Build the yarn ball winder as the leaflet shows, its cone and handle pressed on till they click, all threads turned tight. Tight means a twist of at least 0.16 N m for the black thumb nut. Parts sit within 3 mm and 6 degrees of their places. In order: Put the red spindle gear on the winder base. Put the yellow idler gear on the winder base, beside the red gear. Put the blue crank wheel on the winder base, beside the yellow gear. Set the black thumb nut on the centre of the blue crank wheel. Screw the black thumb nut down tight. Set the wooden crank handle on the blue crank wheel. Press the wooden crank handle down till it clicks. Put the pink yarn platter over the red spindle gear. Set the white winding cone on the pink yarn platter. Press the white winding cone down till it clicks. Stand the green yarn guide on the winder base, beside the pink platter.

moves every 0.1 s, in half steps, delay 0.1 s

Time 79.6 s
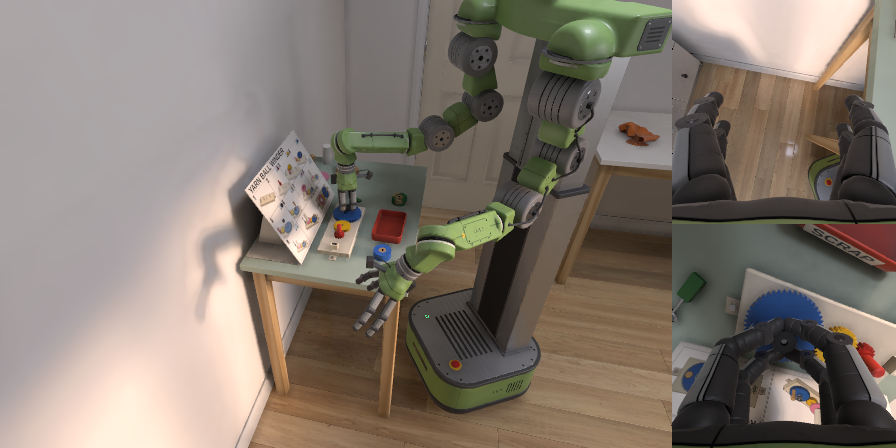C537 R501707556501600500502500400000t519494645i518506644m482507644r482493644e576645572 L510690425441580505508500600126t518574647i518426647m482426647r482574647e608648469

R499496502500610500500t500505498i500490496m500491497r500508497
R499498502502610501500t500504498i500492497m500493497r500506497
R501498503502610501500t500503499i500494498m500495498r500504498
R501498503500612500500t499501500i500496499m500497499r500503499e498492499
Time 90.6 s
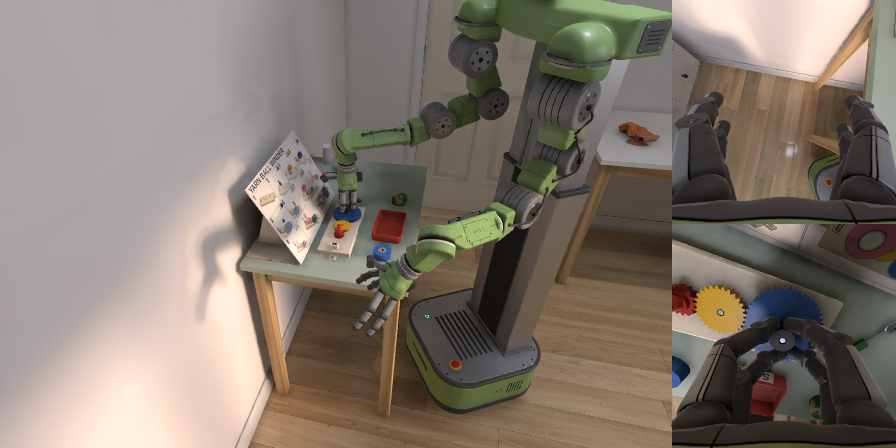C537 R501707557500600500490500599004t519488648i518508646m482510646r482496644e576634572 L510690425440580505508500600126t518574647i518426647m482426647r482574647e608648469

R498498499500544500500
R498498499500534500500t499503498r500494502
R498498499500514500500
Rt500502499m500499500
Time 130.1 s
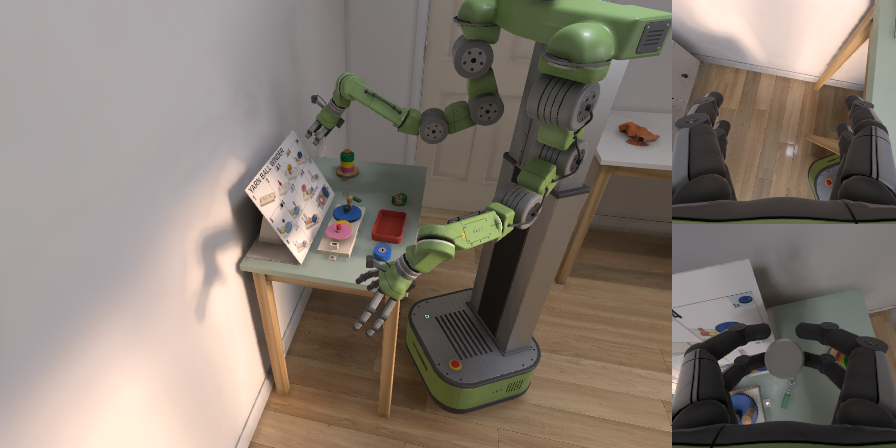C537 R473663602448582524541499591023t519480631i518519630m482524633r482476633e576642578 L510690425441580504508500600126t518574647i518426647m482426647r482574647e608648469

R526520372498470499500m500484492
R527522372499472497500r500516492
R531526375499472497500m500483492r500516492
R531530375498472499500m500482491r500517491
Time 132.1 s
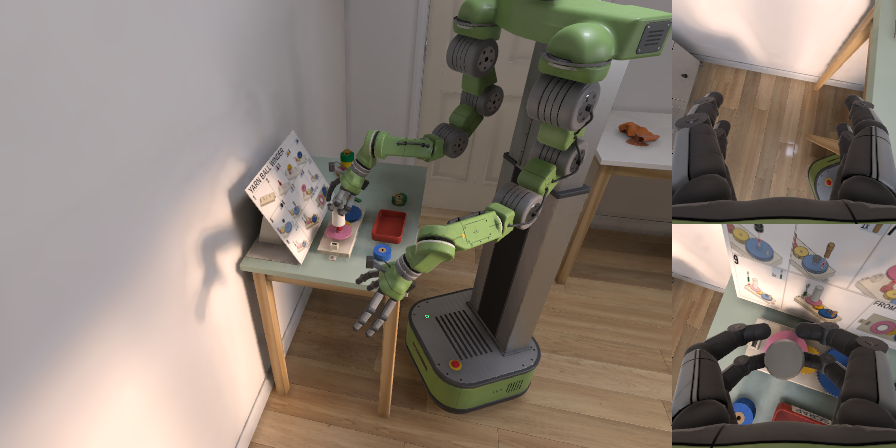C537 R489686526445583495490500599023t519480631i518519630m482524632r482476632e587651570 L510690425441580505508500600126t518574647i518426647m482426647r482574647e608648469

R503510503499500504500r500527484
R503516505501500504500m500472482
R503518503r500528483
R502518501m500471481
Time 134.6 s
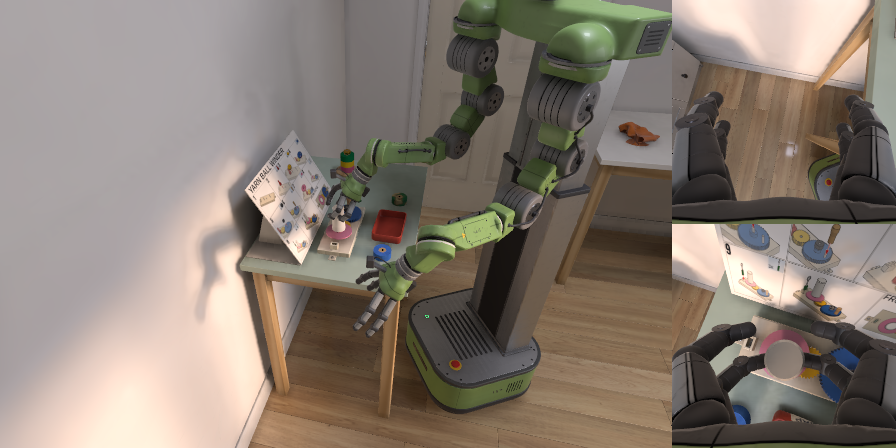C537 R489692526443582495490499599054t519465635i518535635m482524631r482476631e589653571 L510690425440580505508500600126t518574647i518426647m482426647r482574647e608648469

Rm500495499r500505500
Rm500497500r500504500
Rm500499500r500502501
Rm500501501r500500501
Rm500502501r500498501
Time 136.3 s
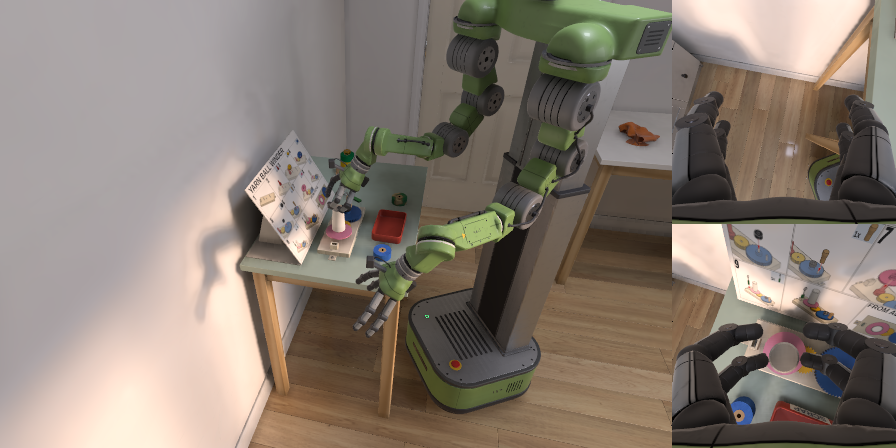C537 R489683526444583494489500599035t519474631i518526631m482525631r482475631e587651570 L510690425440580505508500600126t518574647i518426647m482426647r482574647e608648469

R502502501t500502500i500495500m500495500
R502502501t500502500i500495500m500495500r500505500
R502502501t500503500i500495500m500495500r500505500
R502502501t500504500i500495500m500495500r500505500
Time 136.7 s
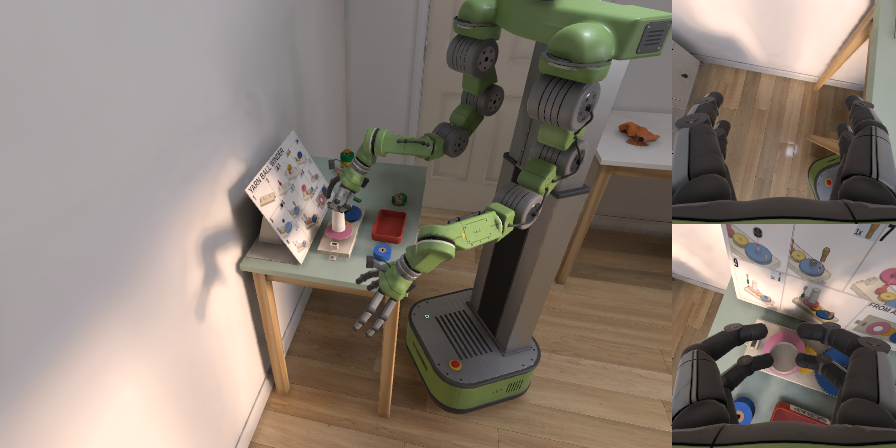C537 R489684526444583494489500599026t519477631i518520630m482519631r482481631e587651570 L510690425440580505508500600126t518574647i518426647m482426647r482574647e608648469

R502502501t500504500i500495500m500495500r500505500
R501502503t500504500i500495500m500495500r500506500
R501502503t500504500i500495500m500495500r500505500
R501504503t500504500i500495500m500495500r500505500
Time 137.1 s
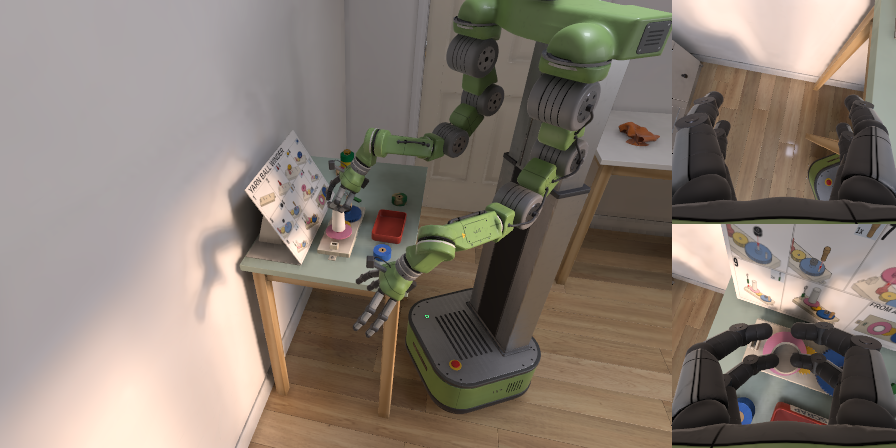C537 R489684526444583494489500599016t519482631i518514631m482513631r482487631e587651570 L510690425440580505508500600126t518574647i518426647m482426647r482574647e608648469

R501510503t500504500i500495500m500495500r500505500
R501518503t500505500i500495500m500495500r500505500
R502526501t500505500i500495500m500495501r500504501
R503536503t500505500i500495500m500497501r500503501
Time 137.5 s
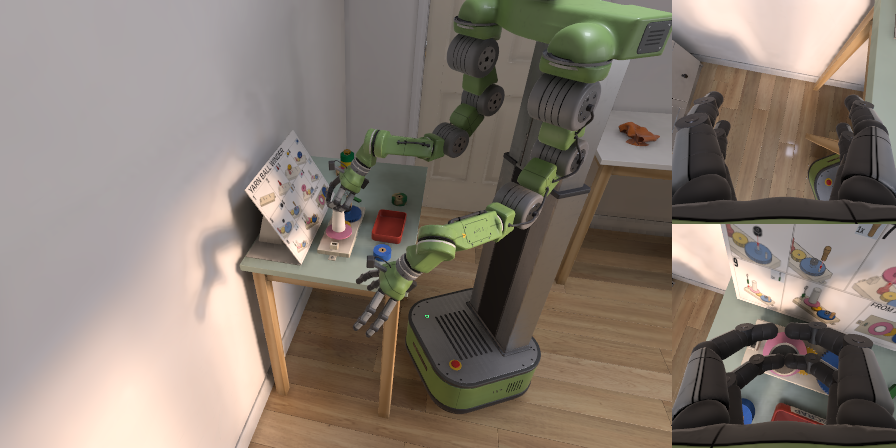C537 R488685526444582494490500599004t519488631i518508631m482507629r482494629e587651570 L510690425440580505508500600126t518574647i518426647m482426647r482574647e608648469

R503540503t500505500
R503542505t500505500
Rt500501499i500498499m500500501r500500501
Rt500502498i500495497m500498501r500502500
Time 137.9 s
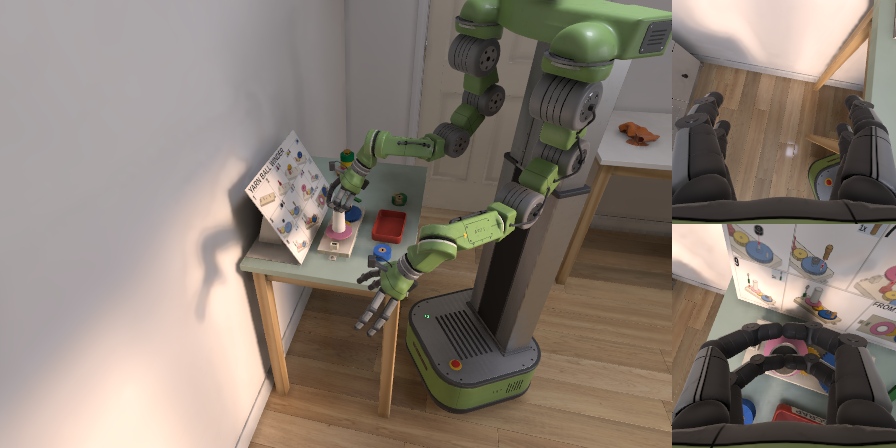C537 R489685526444582494489500599000t519493632i518506631m482507628r482494629e587651570 L511690425440580505508500600126t518574647i518426647m482426647r482574647e608648469

R503532505m500497501r500503501
R503518505 L497500501
R503506505i500496498
R501496504
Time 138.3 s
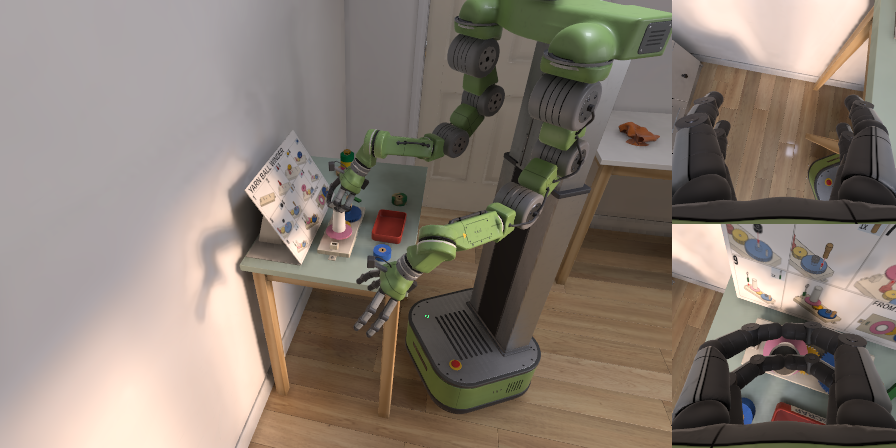C537 R489685526445583494489500599000t519492631i518505631m482507628r482494628e587651570 L510690425440580505508500600126t518574647i518426647m482426647r482574647e608648469

R501492503
hold
R504494501i500497498
Rt500501498
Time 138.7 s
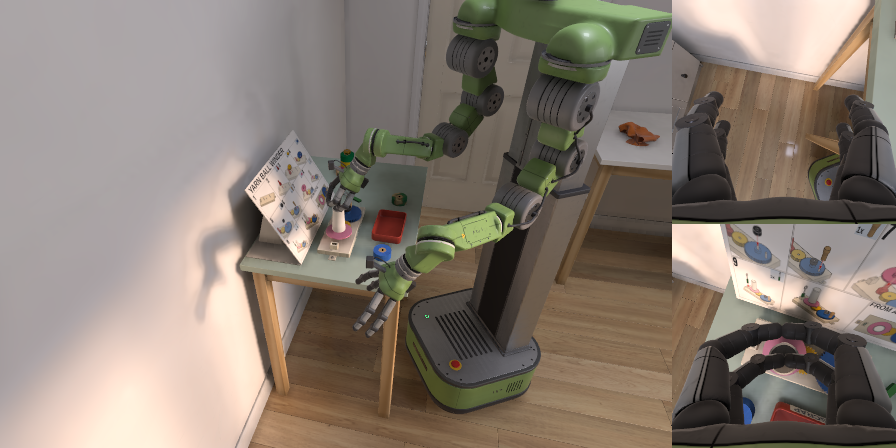C537 R489684526445583494489500599000t519492631i518505631m482507630r482494631e587651570 L510690425441580505508500600126t518574647i518426647m482426647r482574647e608648469

hold
hold
Ri500498499m500498499r500502499
R501498503t500495501i500506500m500505500r500495500
Rt500485502i500518501m500516501r500483501
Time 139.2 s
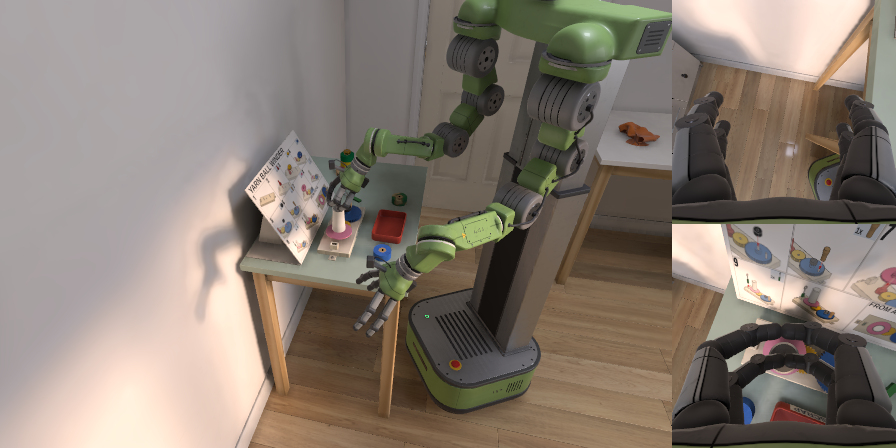C537 R489684526444583494489500599000t519492630i518504630m482507630r482494631e587651570 L510690425441580505508500600126t518574647i518426647m482426647r482574647e608648469

R502500501t500479501i500525500m500522500r500477500
R502510501t500483501m500518500
R502522501
R501530503t500498500i500504500
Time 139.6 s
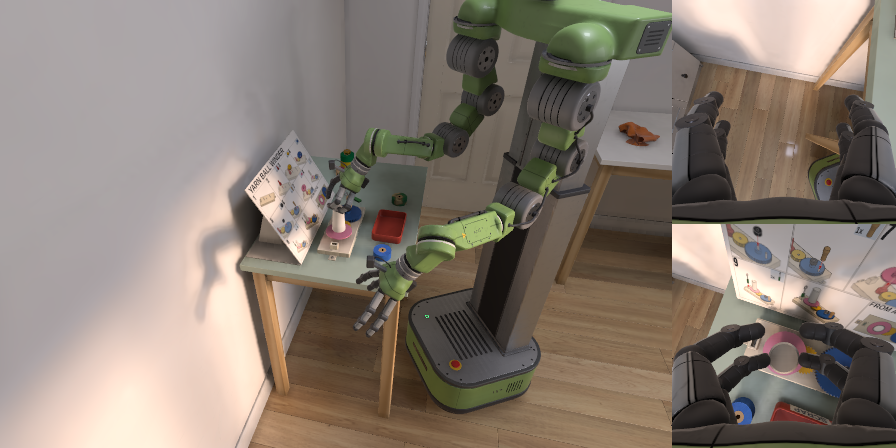C537 R489685526444583494489500599038t519472632i518526631m482526631r482474631e587651570 L510690425440580505508500600126t518574647i518426647m482426647r482574647e608648469

R499528502
R501518503t500501499
R502506501
hold
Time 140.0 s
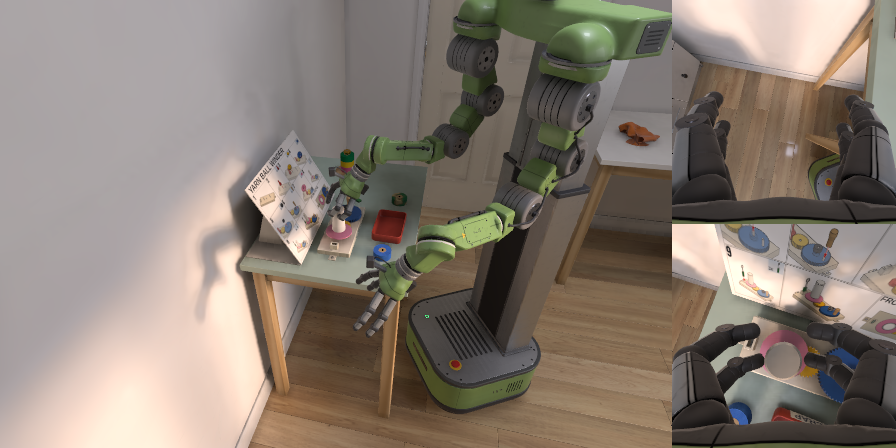C537 R489690527444583494490500599044t519470631i518530630m482530631r482470631e588652570 L510690425441580505508500600126t518574647i518426647m482426647r482574647e608648469

hold
R502500501t500504500i500497500m500497500r500503500
R501502503t500506500i500495500m500495500r500505500
Ri500495500m500495500r500505500
Ri500495500m500495500r500505500
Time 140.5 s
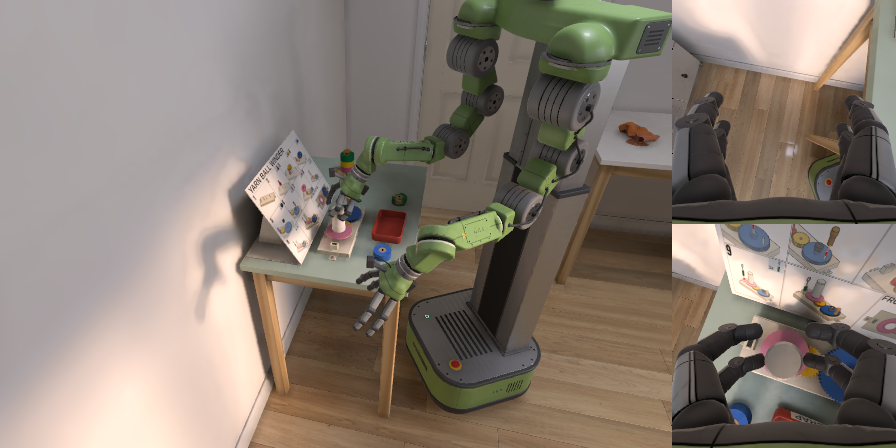C537 R489691526444583494489500599038t519473631i518527630m482527631r482472631e588652570 L510690425440580505508500600126t518574647i518426647m482426647r482574647e608648469

R502500501t500502500i500495500m500495500r500499500
Ri500495500m500500499r500499500
R502496501t500502500m500501500
R502494501t500503500
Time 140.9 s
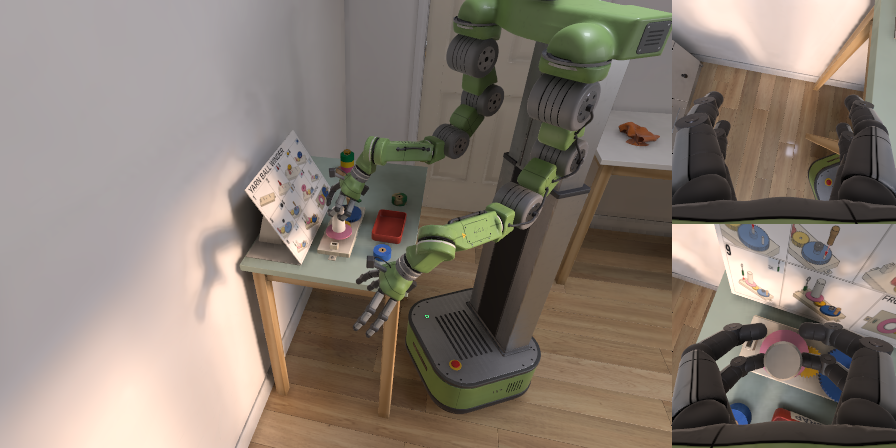C537 R489691526444583494489500599029t519477631i518522630m482524631r482473631e588652570 L510690425440580505508500600126t518574647i518426647m482426647r482574647e608648469

R502492501t500500499i500498499m500495499r500504499
R501492503t500502498i500494497m500490497r500509497
R501492503t500505497i500490496m500487495r500512495
R502492501m500488495r500512495
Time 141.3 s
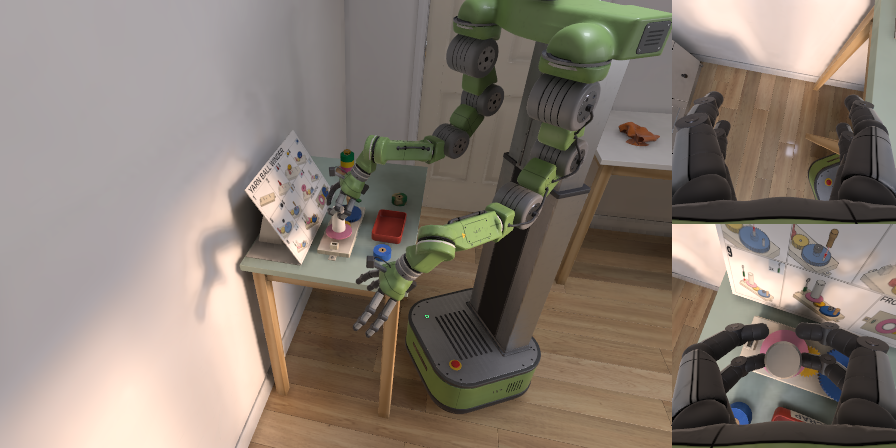C537 R489690526444583494489500599024t519479630i518518629m482523631r482474631e588652570 L510690425441580505508500600126t518574647i518426647m482426647r482574647e608648469

Ri500495498
hold
hold
Rt500496502i500510504m500497500r500506500
R501500503t500493502i500513504m500500501r500504500
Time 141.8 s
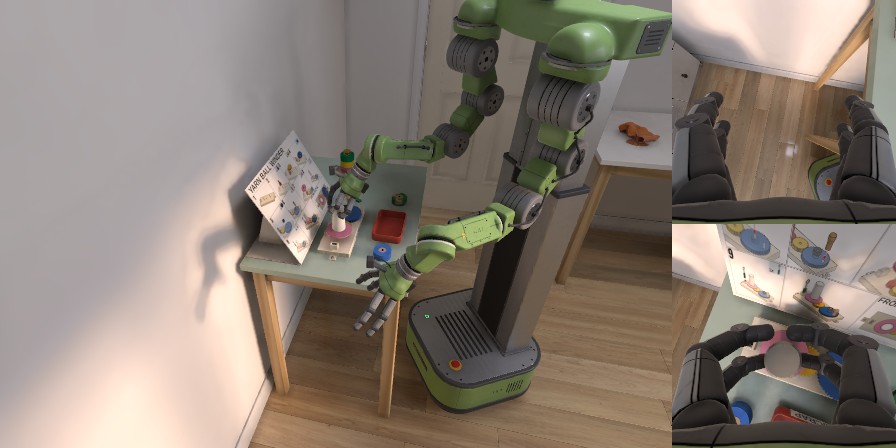C537 R489689526444583494489500599010t519484628i518510626m482522630r482475630e588652570 L510690425440580505508500600126t518574647i518426647m482426647r482574647e608648469

R501506503t500488503i500517504m500506500r500498500
R501512503t500488502i500515501m500510498r500493499
R502508501m500510498r500492499
Rm500505500
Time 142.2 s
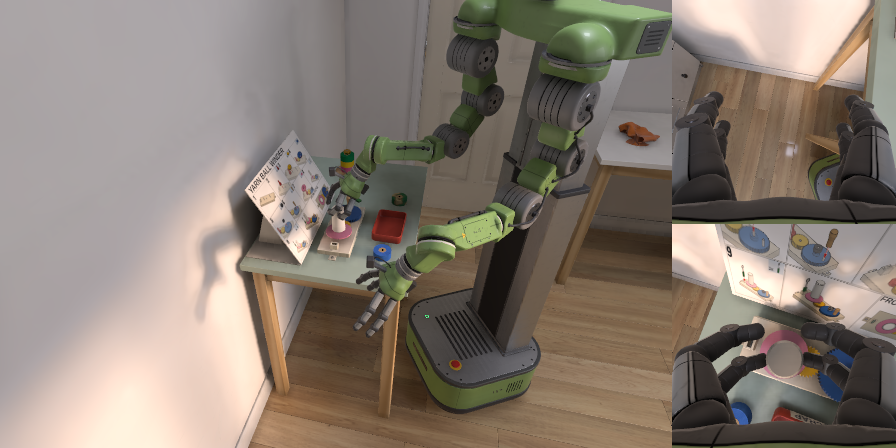C537 R489690526444583494489500599039t519472631i518527631m482528631r482473631e588652570 L510690425440580505508500600126t518574647i518426647m482426647r482574647e608648469

R502496501i500502500m500501500r500498500
R501494503t500500499
R501484503m500499500
R502472501
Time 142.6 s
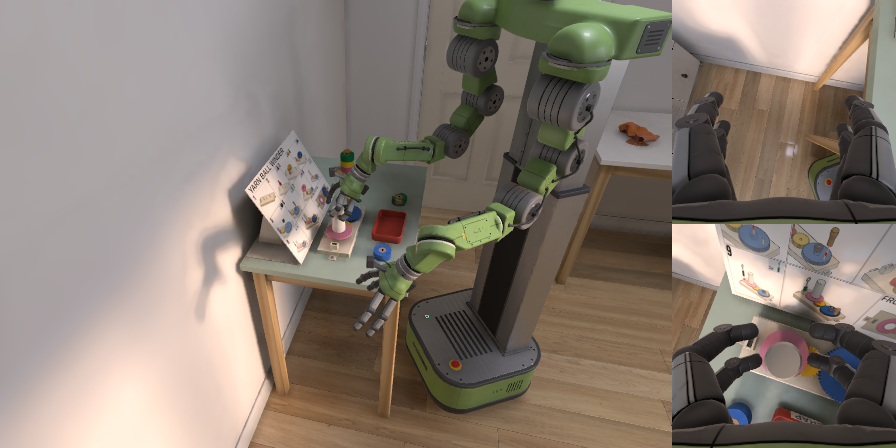C537 R489690526444583494489500599048t519468631i518532630m482533630r482468631e588652570 L510690425440580505508500600126t518574647i518426647m482426647r482574647e608648469

R502458501
R502450501
R501452503
R502464501
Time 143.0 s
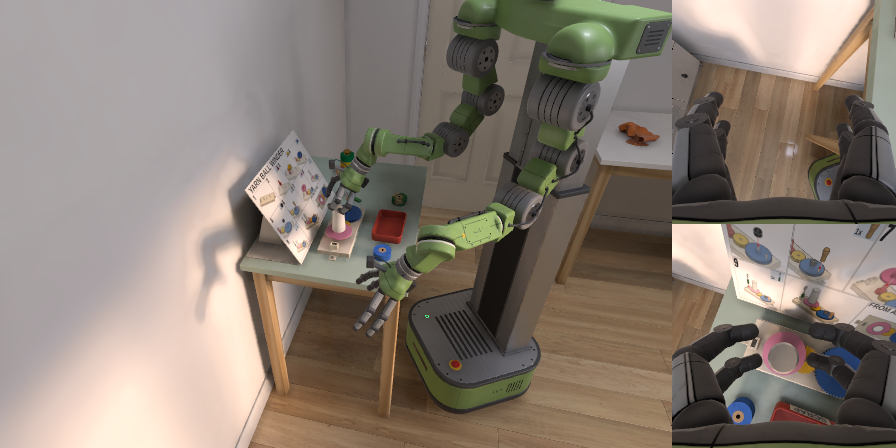C537 R489683526444583494489500599047t519468630i518532630m482532630r482468631e587650570 L510690425440580505508500600126t518574647i518426647m482426647r482574647e608648469

R502480501
R500490500
hold
R501500503
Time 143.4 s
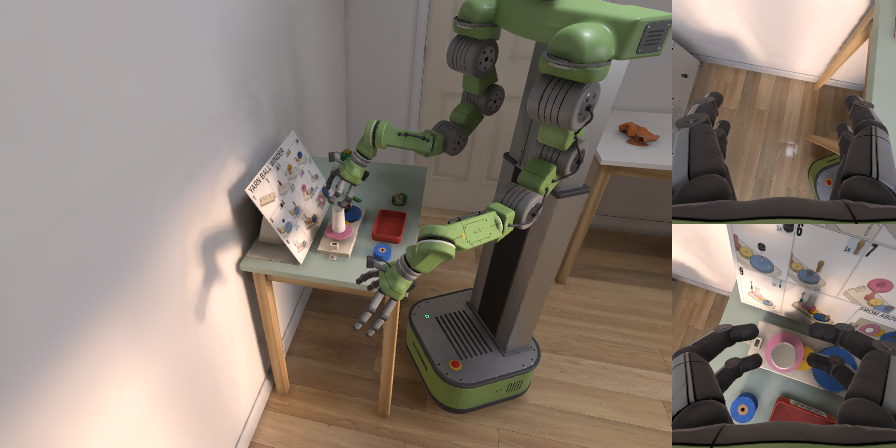C537 R489678526444583494489500599047t519468630i518532630m482532630r482468631e586649569 L510690425440580505508500600126t518574647i518426647m482426647r482574647e608648469

hold
hold
R501472503499496502500t500500501m500499500r500501500
R500450506499488502500t500502500i500496499m500495499r500505499
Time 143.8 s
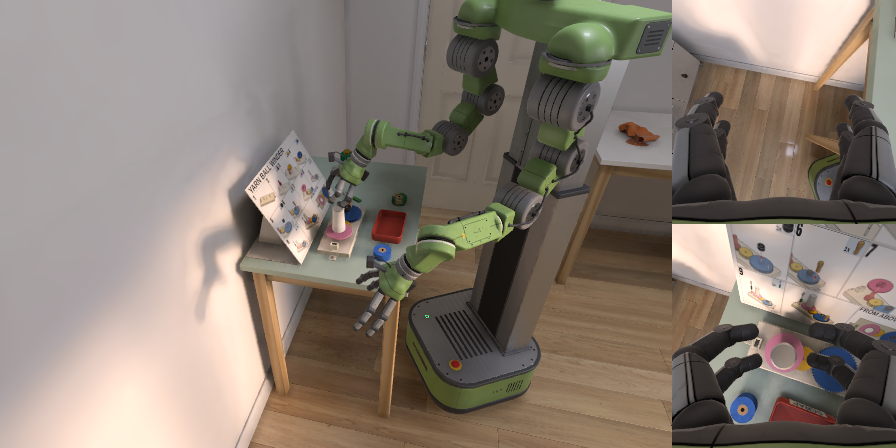C537 R489678526444583494489500599047t519468630i518532630m482532630r482468631e586649569 L510690425440580505508500600126t518574647i518426647m482426647r482574647e608648469

R489452532499470502500t500501500i500498500m500497500r500502500
R482472561499452502500i500498500m500498500r500502500
R487500578499440504500t500502500i500499501
R497526579498436506500
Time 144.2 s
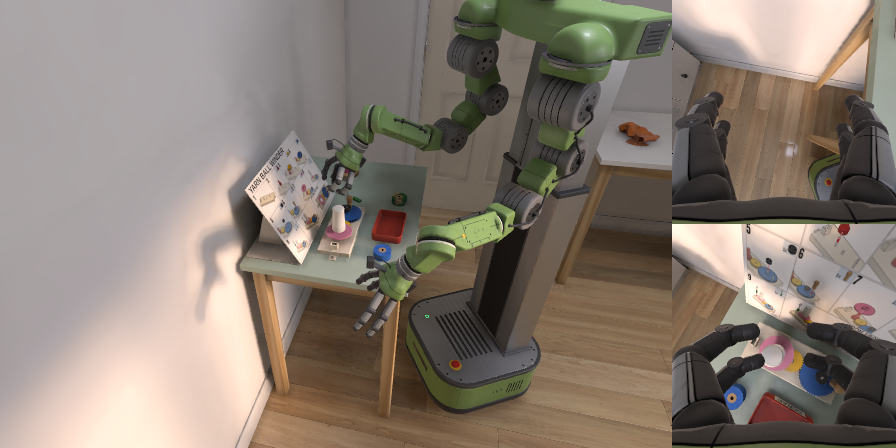C537 R487669532446582483469500595044t519469631i518530630m482529630r482470630e586647572 L510690425440580505508500600126t518574647i518426647m482426647r482574647e608648469

R507540574496436505500t500501500
R513542568496438505500
R515542562496438505500
R518542559496436505500
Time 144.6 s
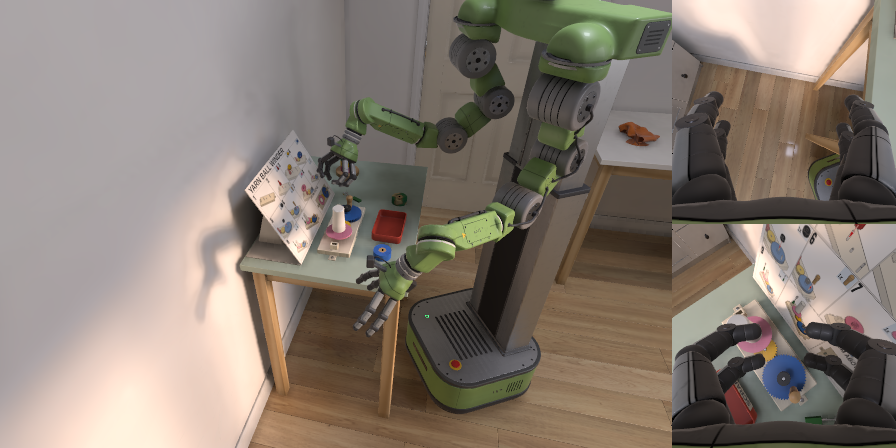C537 R488676547457580458430500571042t519471631i518529631m482529630r482471630e588650576 L510690425440580505508500600126t518574647i518426647m482426647r482574647e608648469

R522540556495436503500
R524542554496436501500
R524540554496436501500
R527540553496436501500
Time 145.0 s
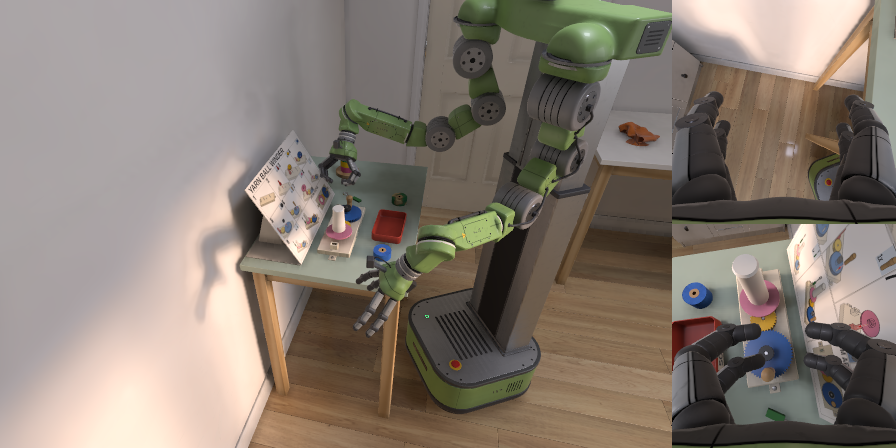C537 R492684557476577441407500538042t519471631i518529631m482529630r482471630e580649580 L510690425440580505508500600126t518574647i518426647m482426647r482574647e608648469

R529540552496436501500
R532542551496438501500
R533544553496438499500
R535546554497438497500
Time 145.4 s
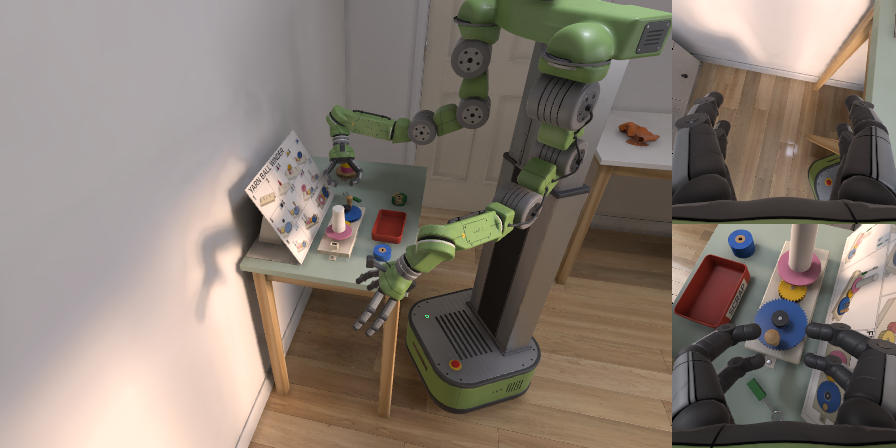C537 R498693569505574433400499491042t519471631i518529631m482529630r482471630e567646586 L510690425440580505508500600126t518574647i518426647m482426647r482574647e608648469

R537548554499438497500e433466524
R537550552499440497500e439470520
R533546547499448497500e446480516
R528540537499460497500
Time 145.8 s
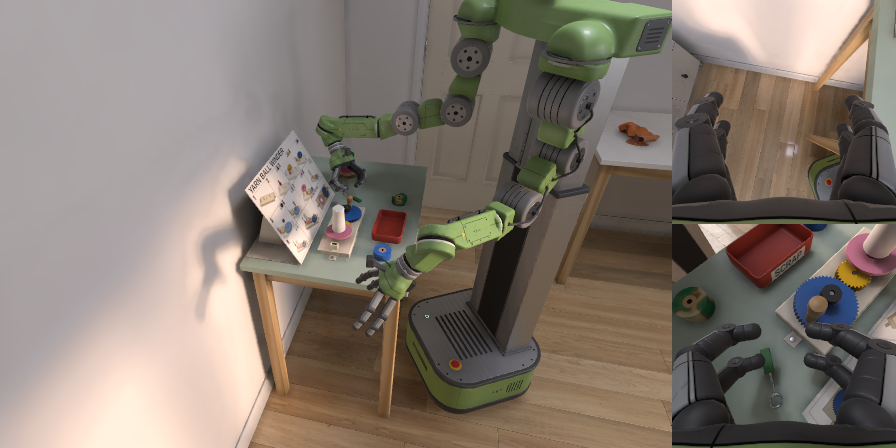C537 R507705582539572442417499444042t519471631i518529631m482529630r482471630e553639592 L510690425440580504508500600126t518574647i518426647m482426647r482574647e608648469

R516522520500478500500
R506506506502492501500
hold
hold
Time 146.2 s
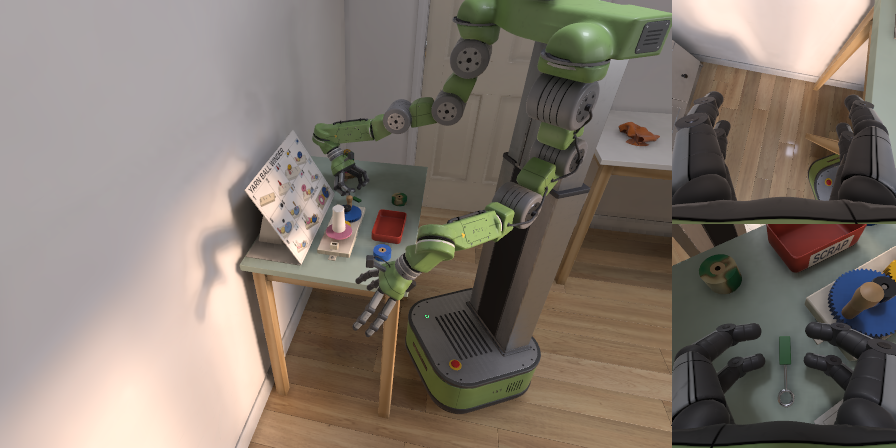C537 R511710587550570449429499429042t519471631i518529631m482529630r482471630e548639594 L510690425441580504508500600126t518574647i518426647m482426647r482574647e608648469

hold
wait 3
R503498499
hold
hold
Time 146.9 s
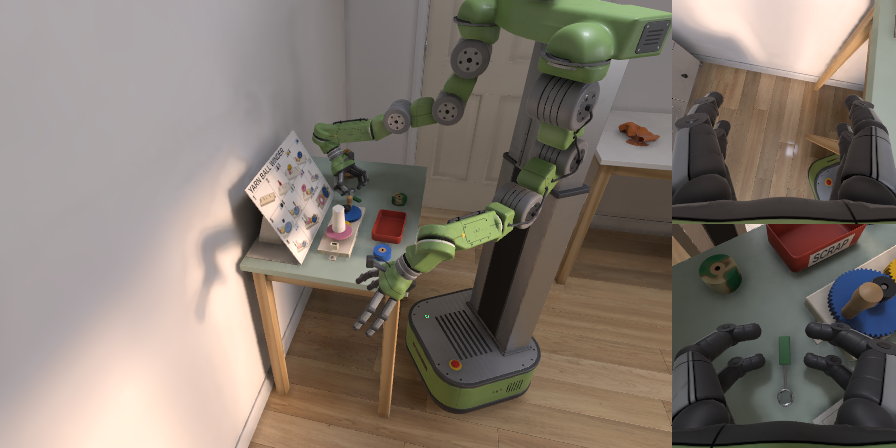C537 R511710587550571450429500429042t519471631i518529631m482529630r482471630e548639594 L510690425441580504508500600126t518574647i518426647m482426647r482574647e608648469

R505516497t500505500i500495500m500495500r500505500e496502501
R506532496
R504534495i500495500r500505500
R503524499t500502500i500496500m500496500r500504500
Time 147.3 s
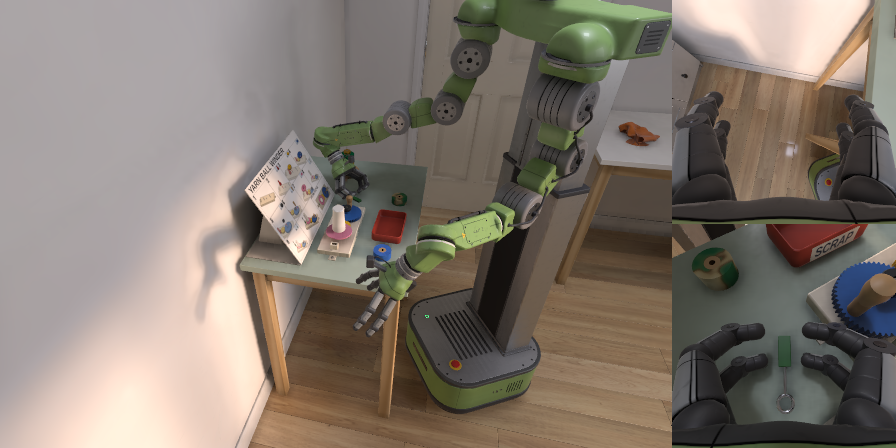C537 R511715586550571450429500429034t519475631i518525631m482525630r482475630e548640594 L510690425440580504508500600126t518574647i518426647m482426647r482574647e608648469

R502512501t500502500
Rt500502500
Rt500500499i500497499m500498500r500503500
Rt500502498i500493497m500494498r500506498
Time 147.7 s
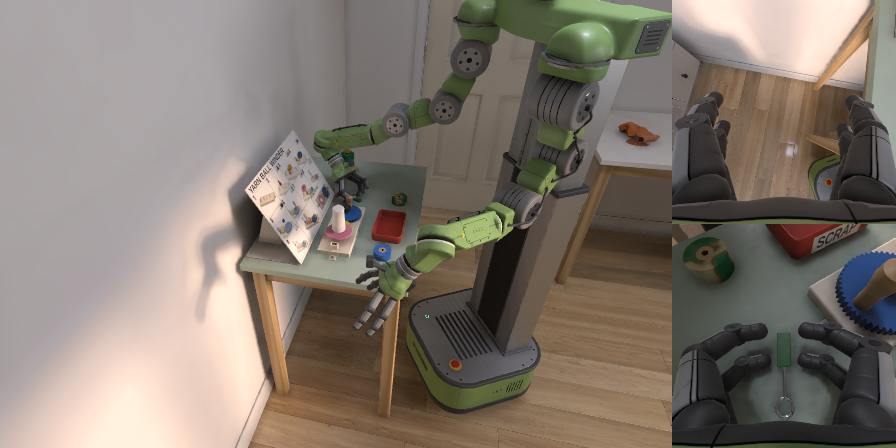C537 R511717586550571450429500429029t519477631i518522631m482522630r482478630e547643594 L510690425441580504508500600126t518574647i518426647m482426647r482574647e608648469

R503500499t500504500i500497500m500497500r500503500
Rt500509501i500496501m500493501r500504501
R502500501t500510501i500497501m500497501r500503501
R502500501t500503501i500496501m500496501r500504501
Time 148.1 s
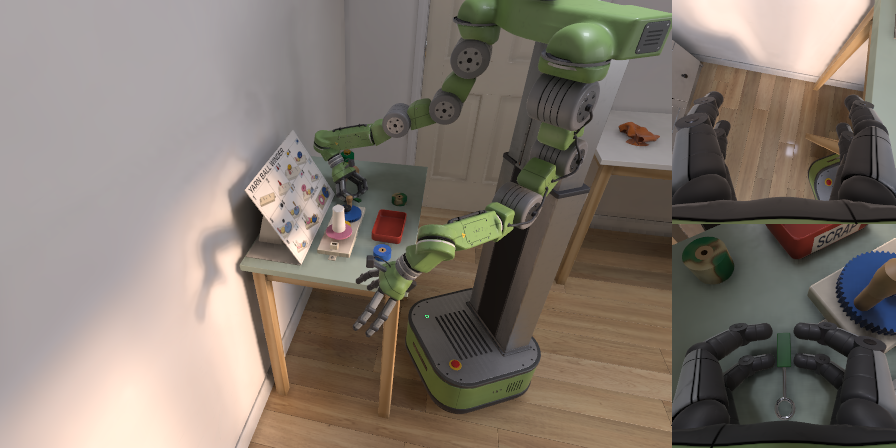C537 R511717586550571450429500429017t519484630i518517630m482517630r482483630e547643594 L510690425441580504508500600126t518574647i518426647m482426647r482574647e608648469

Rt500502500i500495500m500495500r500505500
Rt500499500i500499500m500498500r500502500
Rt500500498i500498498m500497498r500503498
Rt500501498i500497497m500496497r500504497
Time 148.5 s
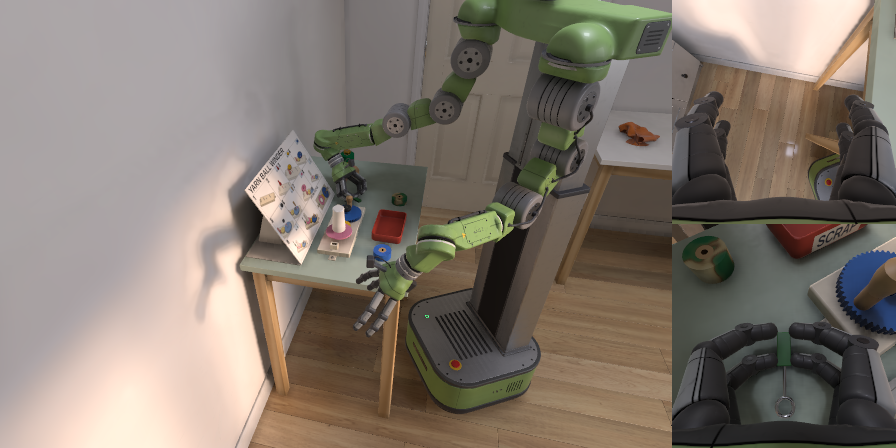C537 R511717586550571450429500429010t519487631i518513630m482514631r482485631e547643594 L510690425440580504508500600126t518574647i518426647m482426647r482574647e608648469

R503500499i500497498
R503494499
R503488499
R502484501r500504499
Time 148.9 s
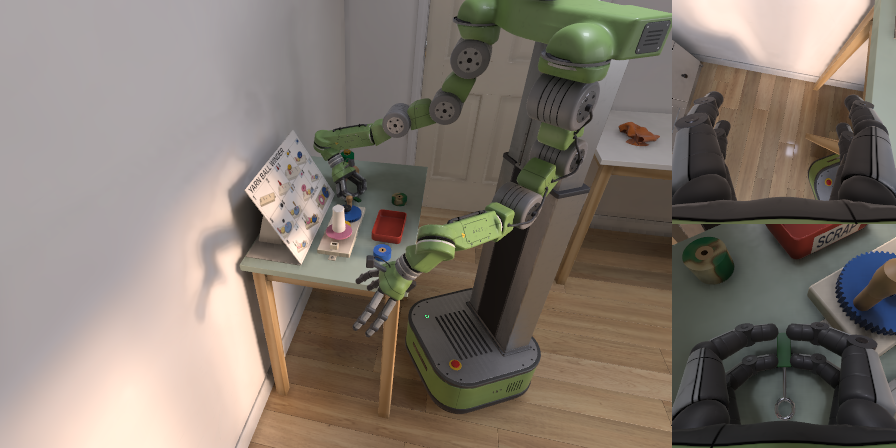C537 R511717586550571450429500429007t519488629i518510628m482514629r482486629e547643594 L510690425441580504508500600126t518574647i518426647m482426647r482574647e608648469

R502480501
R503476499
R503476499
R503484499r500504498
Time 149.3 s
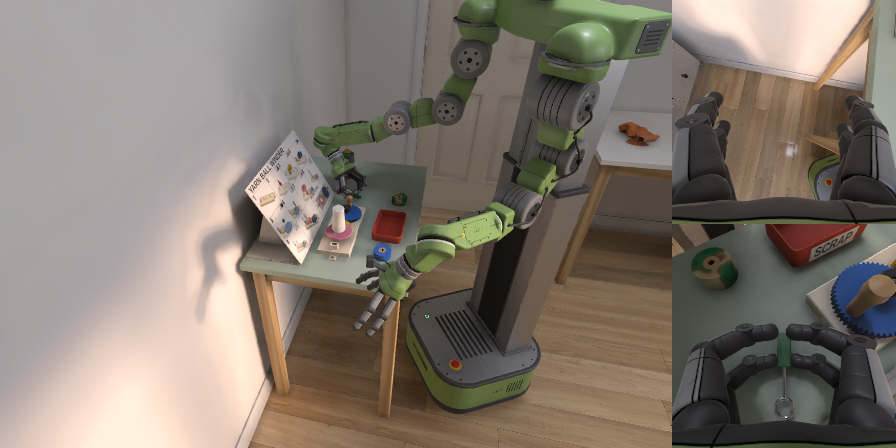C537 R511714586549571450429500430006t519488629i518510628m482514629r482486630e548640593 L510690425441580504508500600126t518574647i518426647m482426647r482574647e608648469

hold
hold
hold
R496486513511504497500
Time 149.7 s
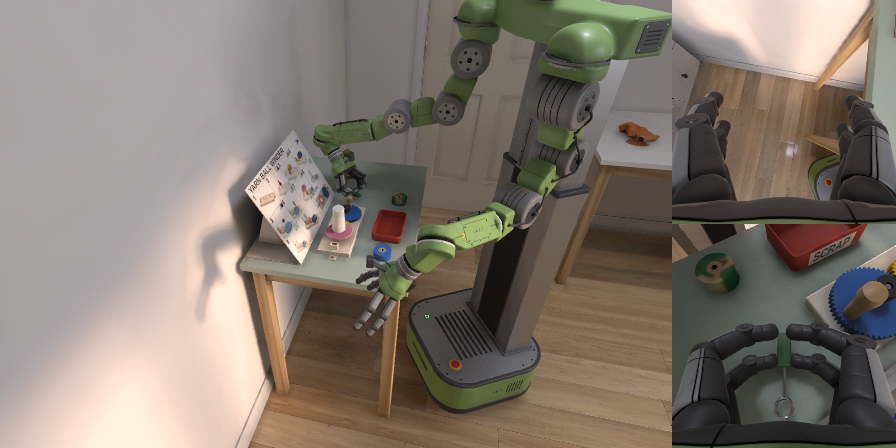C537 R511712586550571450429500429006t519488629i518510628m482514629r482486630e548639593 L510690425441580504508500600126t518574647i518426647m482426647r482574647e608648469

R489472528525510496500
R483460539538514494500
R484456543549518493500
R479452544554522495500
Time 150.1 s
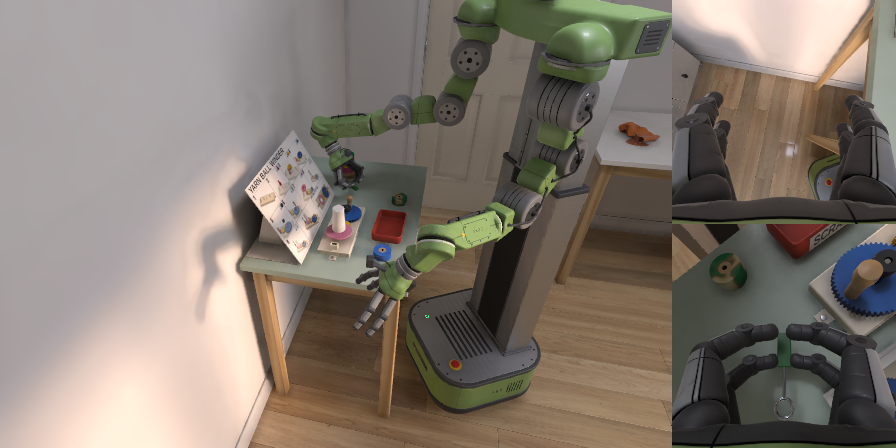C537 R509706593549578461424517437006t519488629i518510628m482514629r482486630e548635593 L510690425441580504508500600126t518574647i518426647m482426647r482574647e608648469

R480454542554524495500
R482456541554524497500
R483458539555524499500
R483460539556524502500
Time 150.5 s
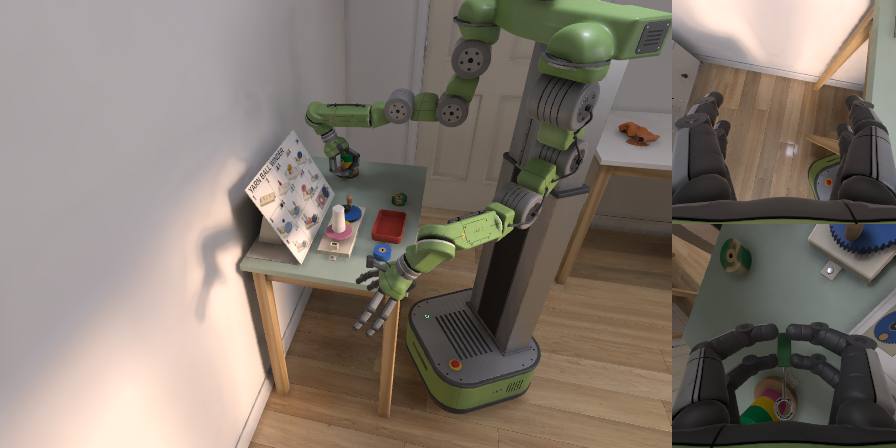C537 R504697603547587486416539463006t519488629i518510628m482514629r482486630e548629591 L510690425441580504508500600126t518574647i518426647m482426647r482574647e608648469

R483462539555524506500
R484462537554524507500
R483462539554524509500
R482464541553524511500
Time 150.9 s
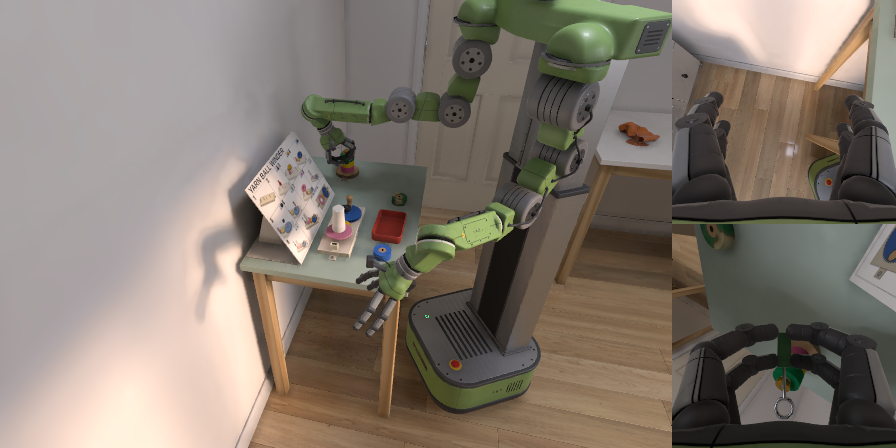C537 R500689612544589514411545497006t519488629i518510628m482514629r482486630e548626587 L510690425441580504508500600126t518574647i518426647m482426647r482574647e608648469

R482466541552526515500
R479466544551524517500
R478466547553522519500
R477468551552522521500
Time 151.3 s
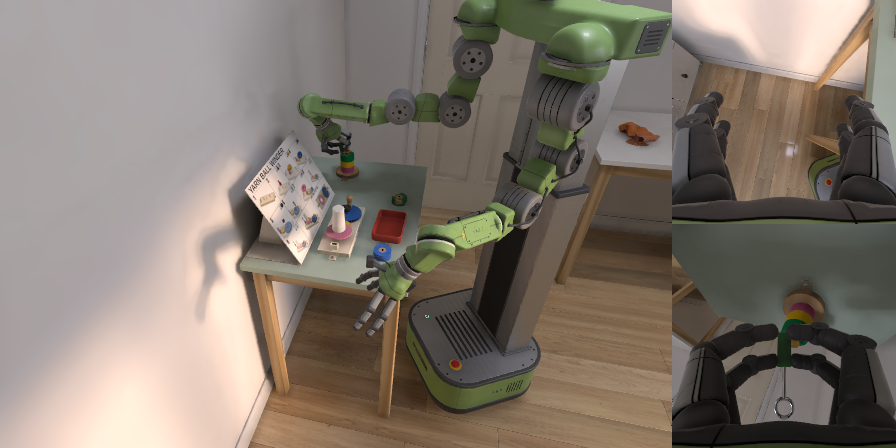C537 R495682622539583539409530528006t519488629i518510628m482514629r482486630e547627585 L510690425441580504508500600126t518574647i518426647m482426647r482574647e608648469

R479474552547520522500
R480486548538514519500
R482496541529508514500
R492500525516504508500
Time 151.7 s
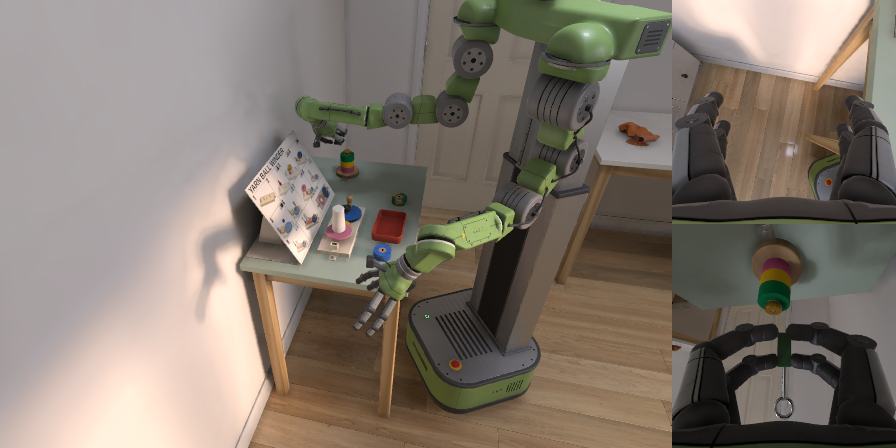C537 R490677633535573559411505546006t519488629i518510628m482514629r482486630e545630584 L510690425440580504508500600126t518574647i518426647m482426647r482574647e608648469

R499500508
hold
hold
hold
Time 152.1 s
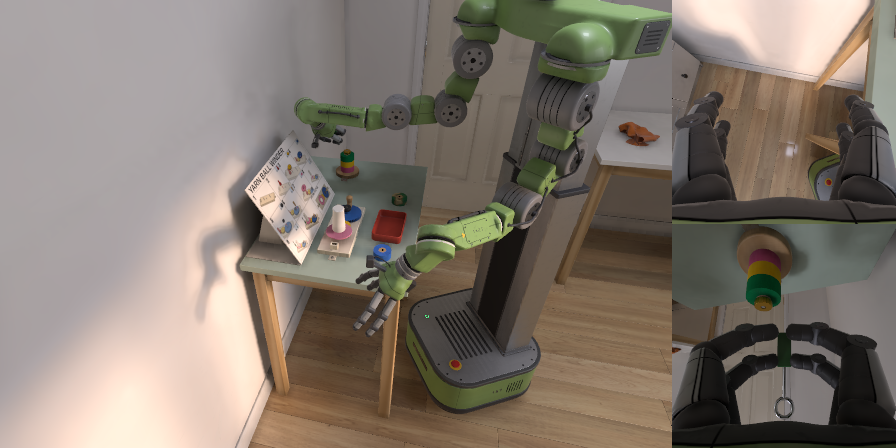C537 R490677635534571562412501547006t519488629i518510628m482514629r482486630e544631584 L510690425441580504508500600126t518574647i518426647m482426647r482574647e608648469

hold
B500502501
B502509503
B503519507
B505529511
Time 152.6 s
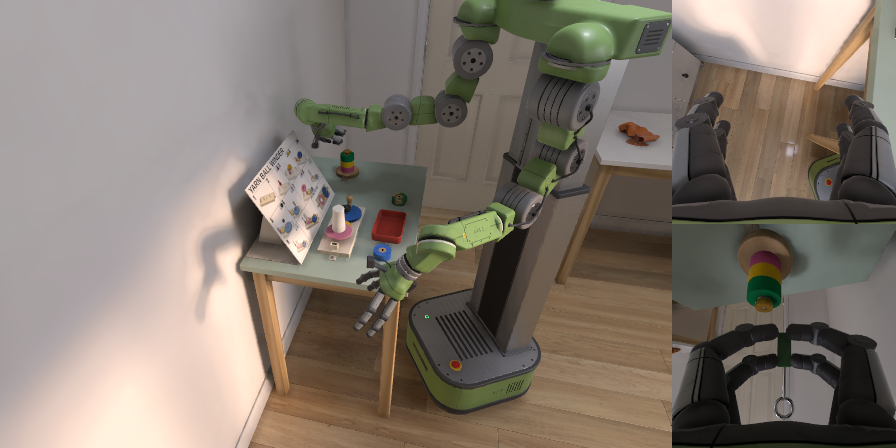C537 R489678634534571562412502547006t519488629i518510628m482514629r482486630e544631582 L511690424441580504507500600126t518574647i518426647m482426647r482574647e609648468

B506538515
B508547519
B509554521
B510559523
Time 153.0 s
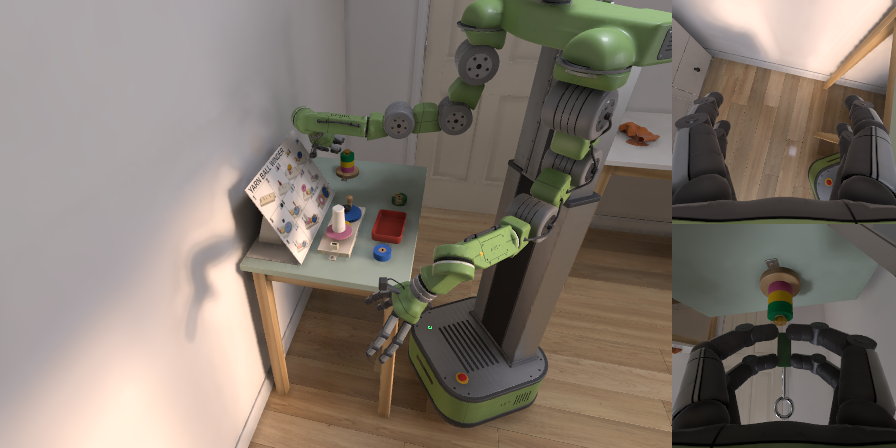C537 R487678612531571563410502543006t519488629i518510628m482514629r482486630e544631563 L517690403440580502503500600126t518574647i518426647m482426647r482574647e613648451

B510563525
B510565526
B510566526
B510566526
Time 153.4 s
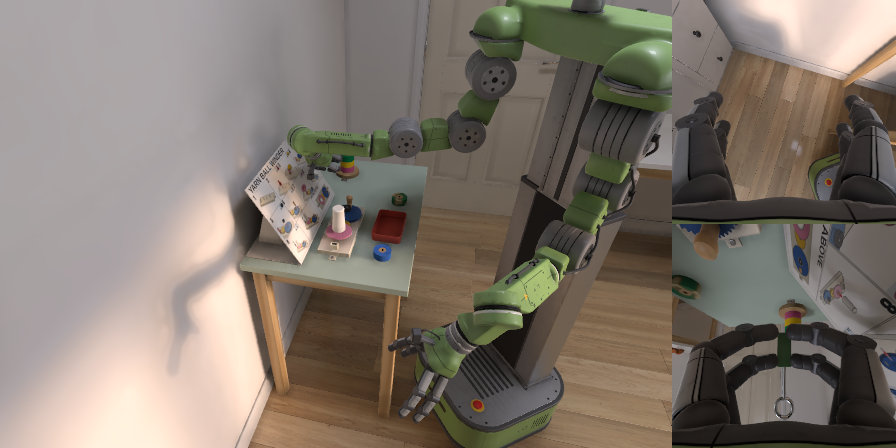C537 R485678575527571565407502537006t519488629i518510628m482514629r482486630e546631531 L530690369440580497496500600126t518574647i518426647m482426647r482574647e623648424

B510564526
B510560524
B509555522
B508549519
